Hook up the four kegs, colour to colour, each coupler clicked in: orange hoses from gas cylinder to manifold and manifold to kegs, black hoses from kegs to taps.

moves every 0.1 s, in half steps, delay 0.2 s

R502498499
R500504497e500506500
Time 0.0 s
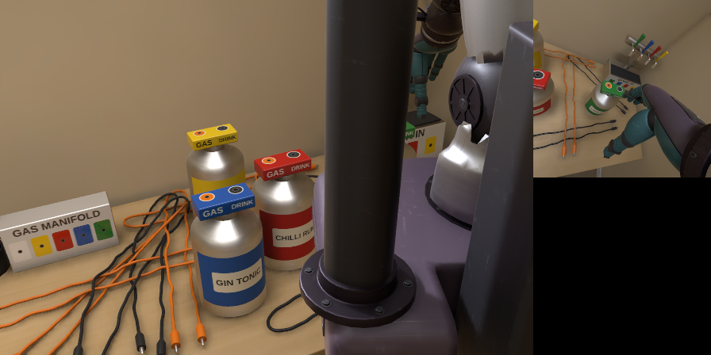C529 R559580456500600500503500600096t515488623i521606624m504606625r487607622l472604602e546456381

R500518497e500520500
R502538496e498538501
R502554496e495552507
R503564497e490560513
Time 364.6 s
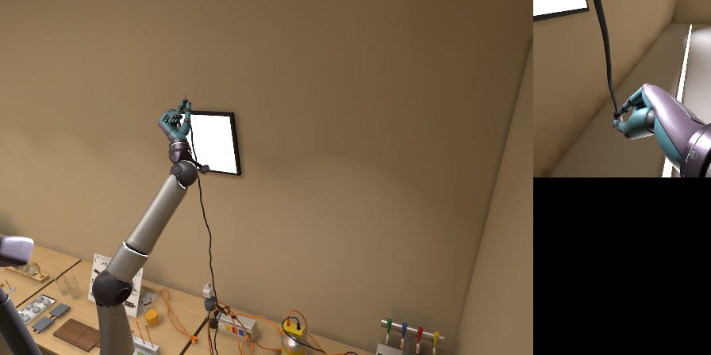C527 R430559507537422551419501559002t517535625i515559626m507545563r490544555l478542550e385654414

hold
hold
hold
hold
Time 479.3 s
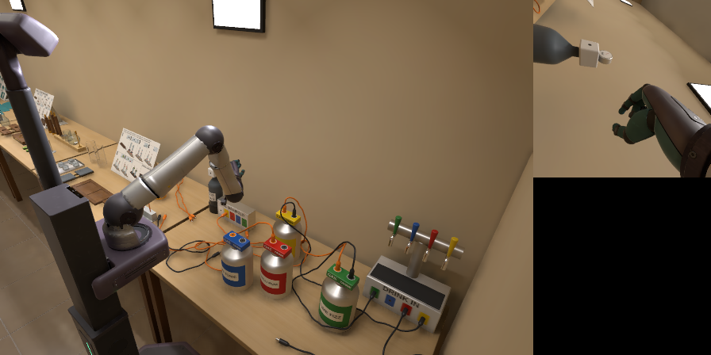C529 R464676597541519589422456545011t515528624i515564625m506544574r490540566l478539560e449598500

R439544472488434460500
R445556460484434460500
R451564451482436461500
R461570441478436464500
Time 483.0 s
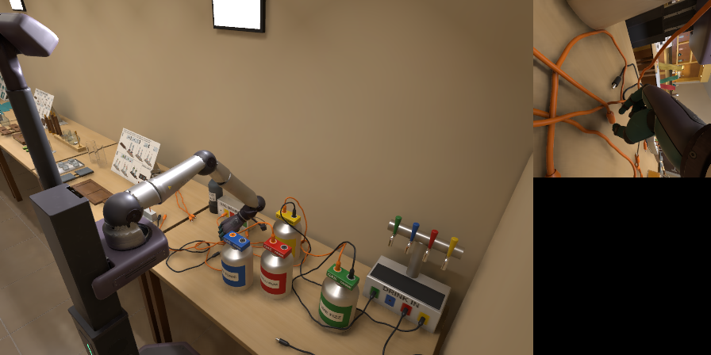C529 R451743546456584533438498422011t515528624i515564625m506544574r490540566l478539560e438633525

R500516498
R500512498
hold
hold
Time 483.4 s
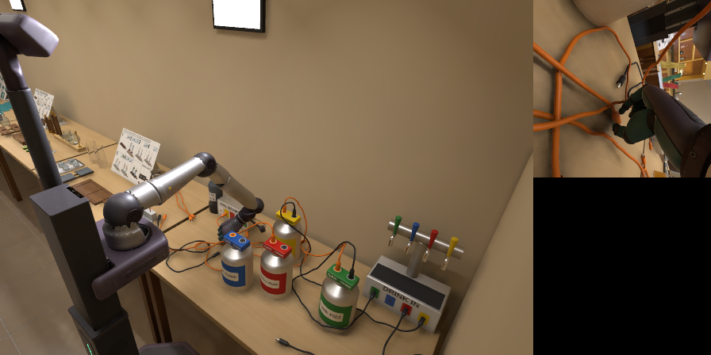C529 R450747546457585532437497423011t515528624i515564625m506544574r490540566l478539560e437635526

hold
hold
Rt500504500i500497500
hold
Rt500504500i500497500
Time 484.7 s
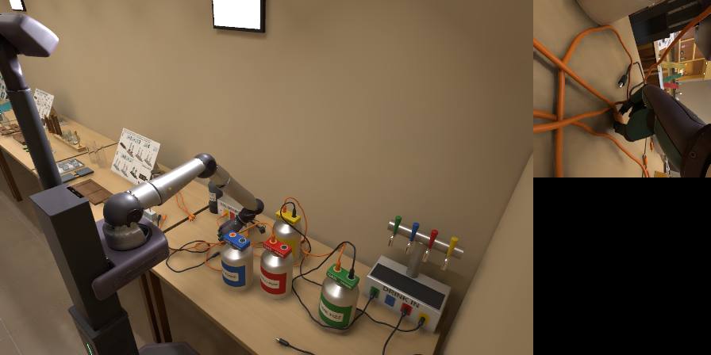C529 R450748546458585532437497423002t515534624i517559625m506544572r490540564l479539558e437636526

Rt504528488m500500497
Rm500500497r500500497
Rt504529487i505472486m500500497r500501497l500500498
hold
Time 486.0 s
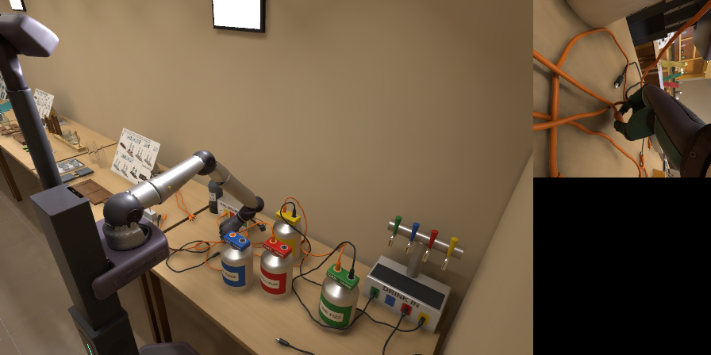C529 R451744546459585533435499424002t514535624i516559625m507545563r490542556l479541551e437632526

R503420495512560477500
R504420497512562477500
R504420501512562477500
R507422505512562477500
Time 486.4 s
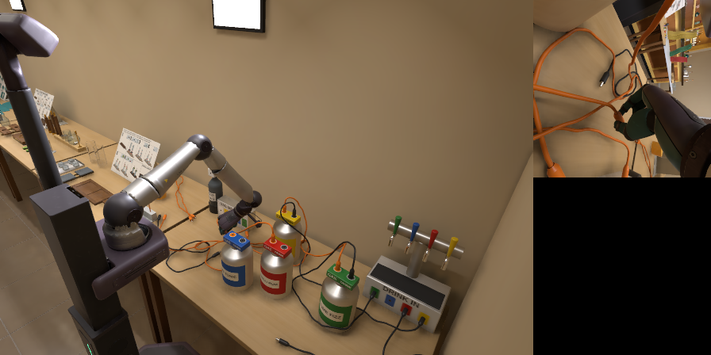C529 R452732546479586546418510444002t514535624i516559625m507545563r490542556l478541551e434613523

R513428512511562475500
R519448523513562475500
R525472534513562475500e476448474
R525506540514562477500
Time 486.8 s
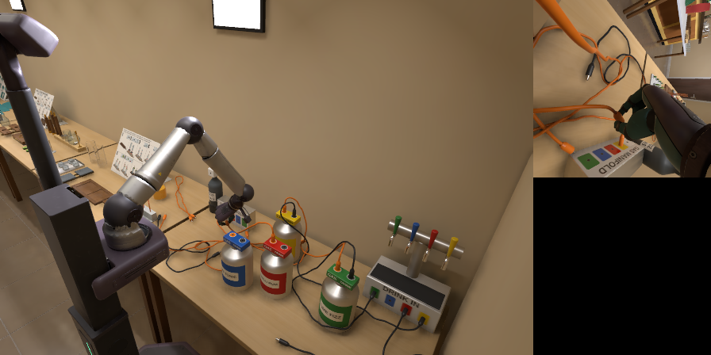C529 R454720548508584554406524477002t514535624i516559625m507545563r490542556l478541551e428595517

R523534542514562477500
R518556537512564477500
R513566534511564475500
R510572529512562477500e489552547
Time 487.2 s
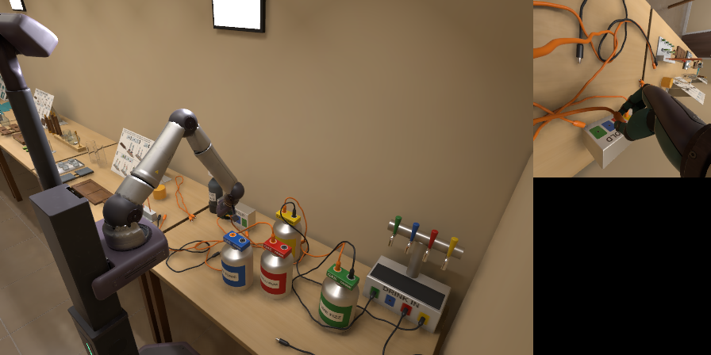C529 R460718554538576552408538512002t514535624i516559625m507545563r490542556l478541551e426589514

R507572525510558478500e463566567
R508568519507546482500e455570570
R508558517505530487500e465564556
R507544513e479552539
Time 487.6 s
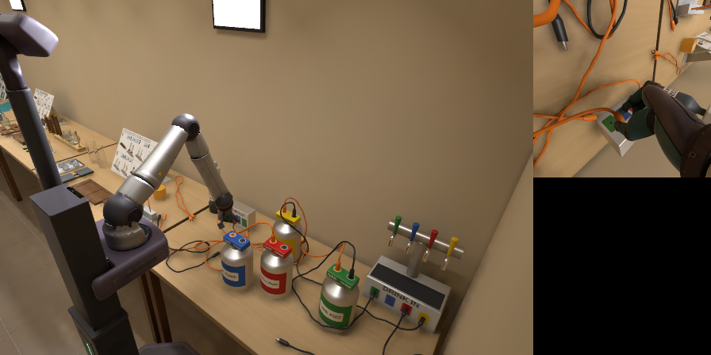C529 R463729559563567539423546544002t514535624i516559625m507545563r490542556l478541551e425596520

R506532511503506495500e493540524
R505518505e498524513
Re503512504
R500502500
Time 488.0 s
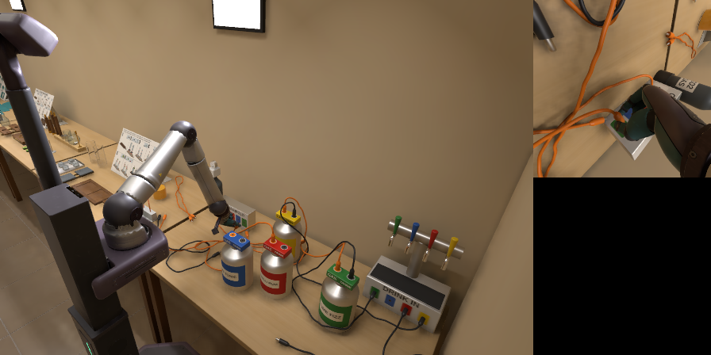C529 R464737561571563531433549555002t514535624i516559625m507545563r490542556l478541551e421605528

hold
hold
Rt506530487i505471486l500501499
R502500502498506500500
R506498507496512503500
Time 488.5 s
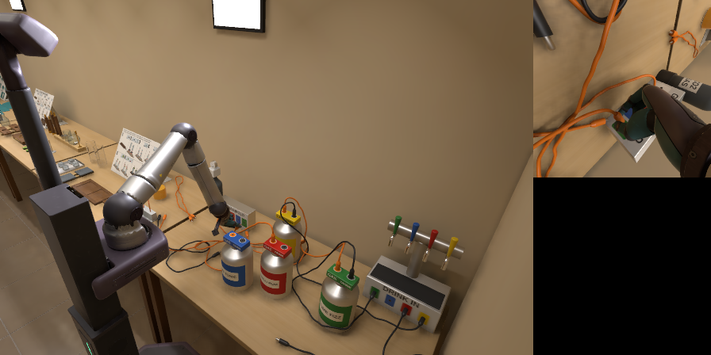C529 R465738562572562531433550555002t514535624i516559625m507545563r490542556l478541551e421606528

R508498511495516505500
R511498512495516505500
R510498510
R510498510
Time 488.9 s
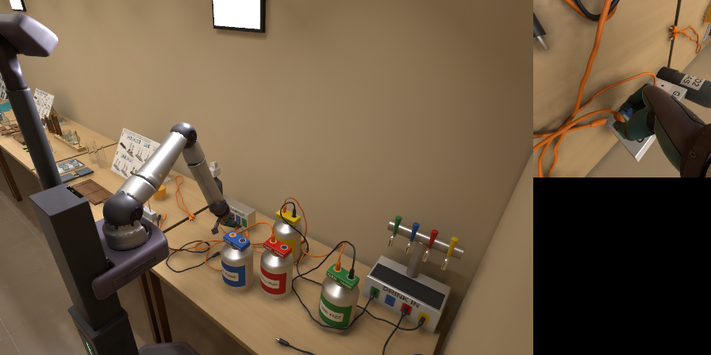C529 R465738563572564526435550558002t514535624i516559625m507545563r490542556l478542551e420606528

R510498510
R508498511
R508498511
R508496509
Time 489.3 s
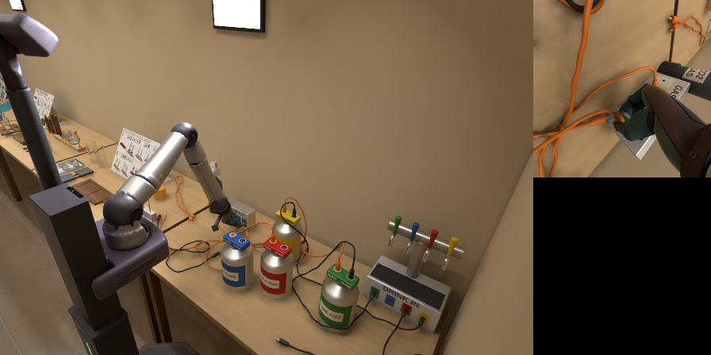C529 R467738565573565522437550560002t514535624i516559625m507545563r490542556l478542551e422606527

R508494511
R511494512500500500500
R511494514
R513496512t506531486r500501500
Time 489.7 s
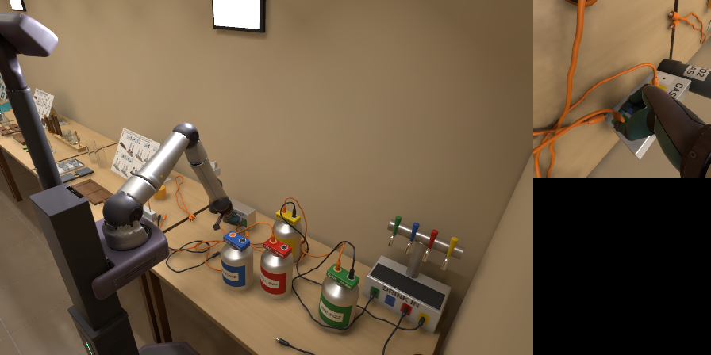C529 R468738566573565522437550560002t514535624i517559625m507545563r490542556l478542551e423606527

R513494514
R515494515
R513494516
R513496512
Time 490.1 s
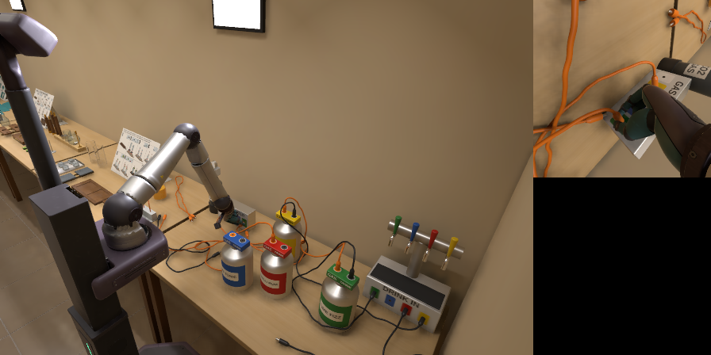C529 R469738567572566521437550559002t516534624i517559625m507545563r490543556l478542550e424606526

hold
hold
R507494505t502526490i503476490
R506494501t501510497i501491497
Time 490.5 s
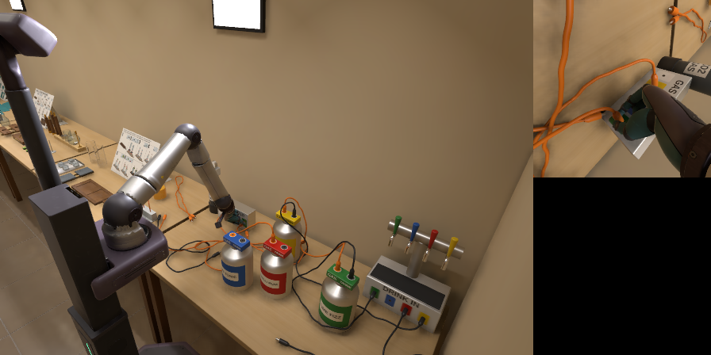C529 R470738568572566521437550559003t517534624i517559625m507545563r490543556l478542550e425606526

R504496499t500499500i500501500
R501496496t500497500i499503500
R499496494t499495500i499504500
R494494489t499494500i499504500m500499505r500500503l500499502
R479478486t498496500i498504499m500499506r500497506l501498506
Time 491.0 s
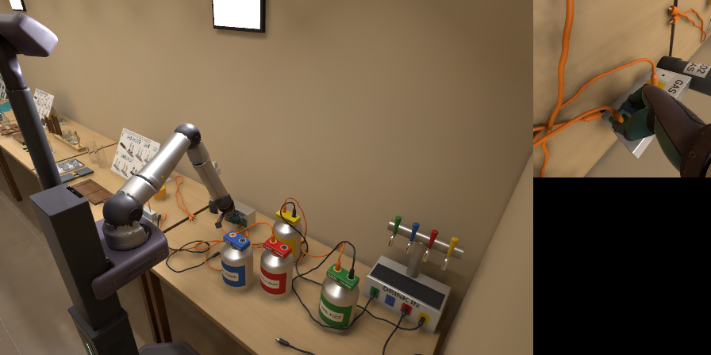C529 R470738568573565522437550559007t517532624i517563626m507545563r490543556l478542550e424606526

R463454479i499501500m500500506r500499504l500498504
R453418469t499500500i499500500m500501504r500498506l501498505
R453392459m499501503r500499505l500499504
R465380450
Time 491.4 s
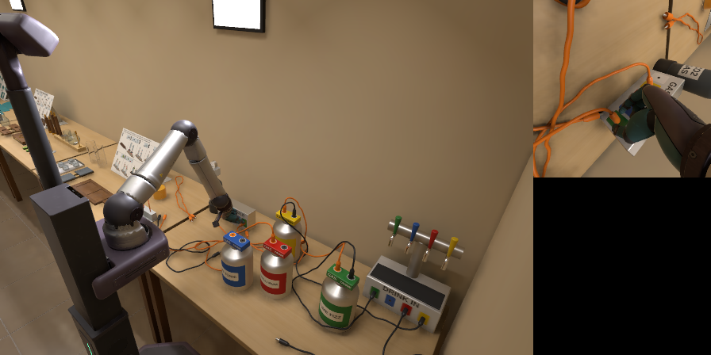C529 R466734566573565522437550560012t515528624i515566625m507544569r490541561l478540555e422603526

R479384447m500500502
R488404453m500500502r500500501l501500501
R490426463
R493456477m500500501
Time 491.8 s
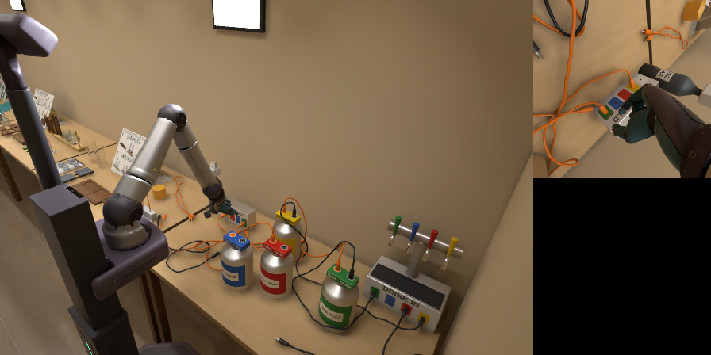C529 R461715559573565522437550560012t515528624i515566626m506545571r490540566l478539559e416586517

Rm500499501
R497492495
R500496498m500499501
hold
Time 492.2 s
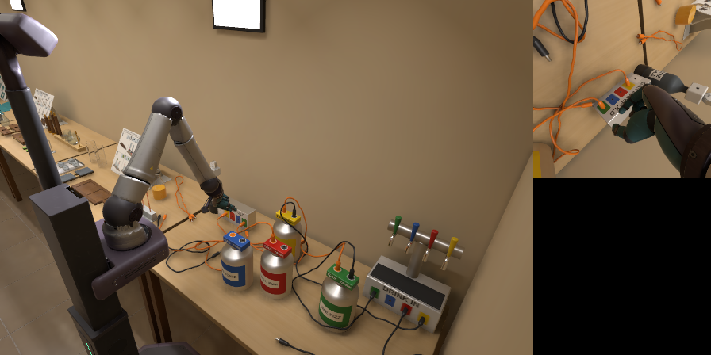C529 R459708556573565522437550560012t515528624i515565626m506544573r490540566l479539559e414577509

Rm500500501
Rt500499500i500502500
Rt499491502i499512502
Rt499477502i499526502
Rt500466500i500534499
Rt501469497i501528496
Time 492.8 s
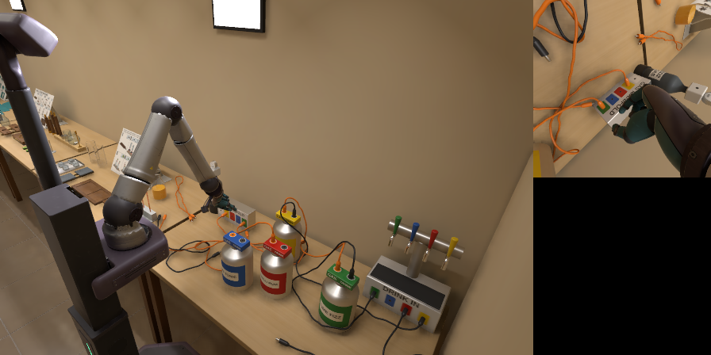C529 R459708556573565522437550560015t515526625i515568626m506544574r490540566l479539559e414577509

Rt501480496
hold
hold
hold
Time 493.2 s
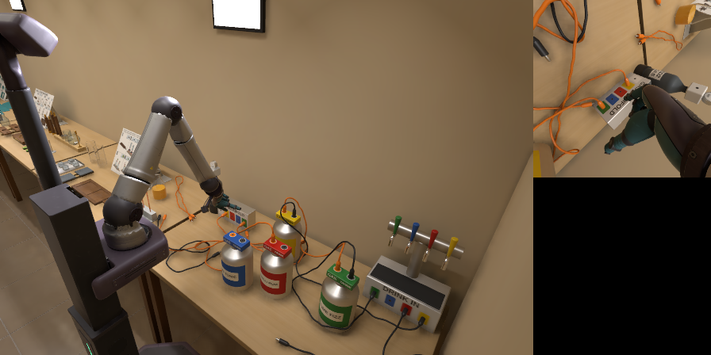C529 R459708556573565522437550560068t515491624i515604624m506544574r490540566l479539559e414577509

R480504490498504509500t500515501i500489501
R457512480495510517500t500517500
R428520470492518532500t500515497i500487500
R408528462491524545500t500510492i500487490
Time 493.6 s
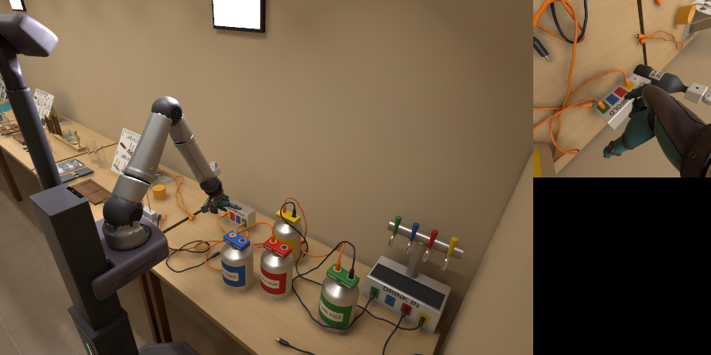C529 R459708556572566521437550560068t515490624i515603625m506544574r490540566l479539559e415577509

R395534454489528555500t500512484i500486484
R388538452490530561500i501488484
R384544450492532563500t501511490i501490491
R382548451497534564500t501511496i501490497
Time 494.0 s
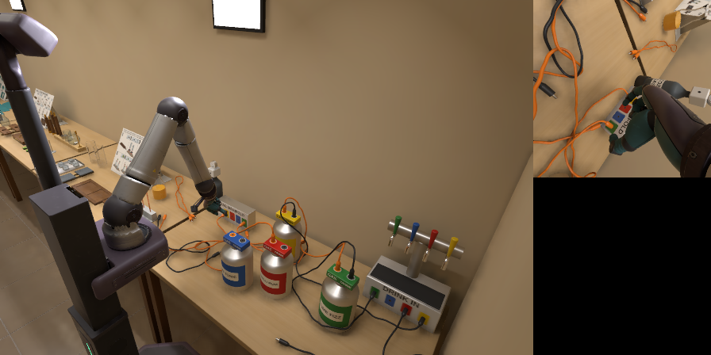C529 R443714549555583508435537566034t516513613i516580613m506544574r490540566l479539559e428577499

R384560452501532563500t501510499i501488500
R390570453503532563500t500504499i500499499
R410584459503528555500t500504498i501495497m500500498r500500498l500501499
R432590469505522542500t501503500i501497500m500499500r501500500l500500501
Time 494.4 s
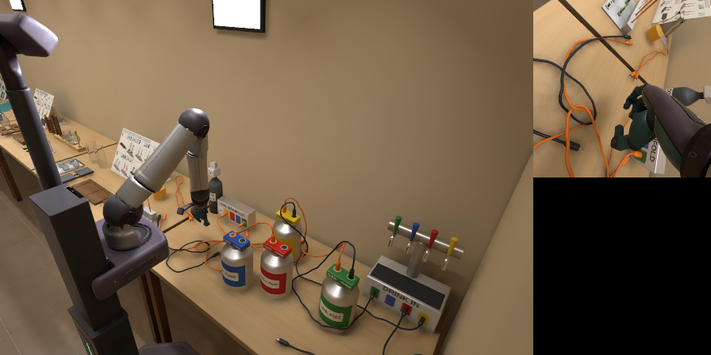C529 R423723541524597499438516577016t517525607i517568608m506544574r490540566l479539559e445588493

R459586480503514526500t500499500i501494499m500500499r500500499l500500499
R477572488t501505498i502489497m500500498r500500498l500500498
R489546494t500501500i499500500m500500501r499500501l500500501
R495524495t500507498i500496499m500500499r500500499l500500499
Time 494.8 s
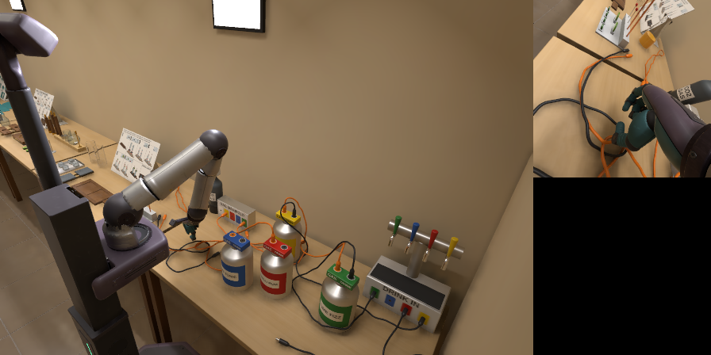C529 R412736537502600499446502584012t517527606i518565607m506543574r491540565l479539559e454602495

Rt500500502i499505503m500500502r500500502l500500502
hold
hold
hold
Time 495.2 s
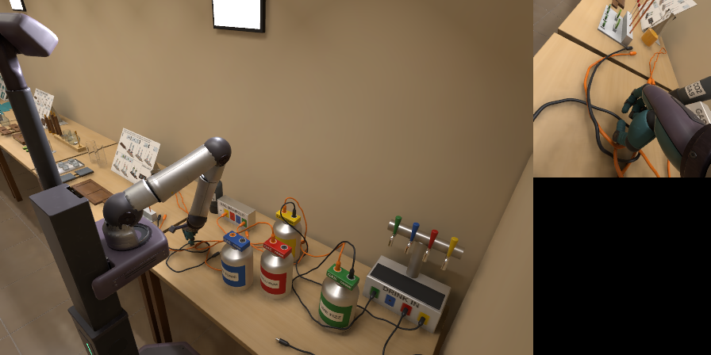C529 R410742536500600500447500585006t517531606i518562607m506544573r490540565l478539559e455608498

R493502495
R486508493
R480516492
R480522494
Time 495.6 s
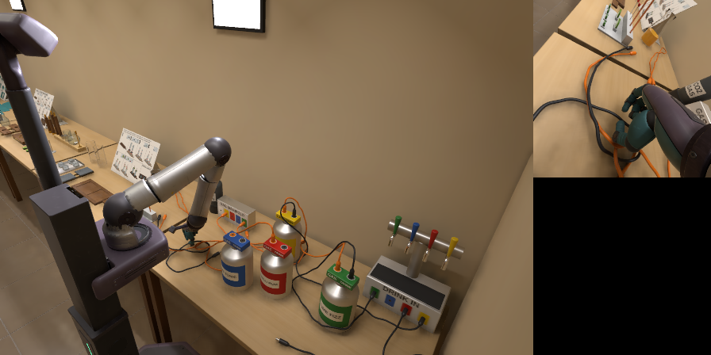C529 R410742536500600500447500585009t517530607i518564608m506544574r490540566l478539560e455608498

R486526493
R491528496
R495526497
R495522497
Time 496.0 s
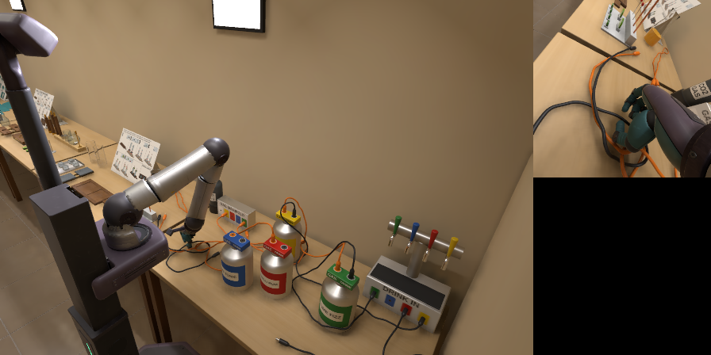C529 R407745535500600500447500585009t517530607i518564608m506544574r490540566l478539560e453611503

R500514498
hold
R500502498
hold
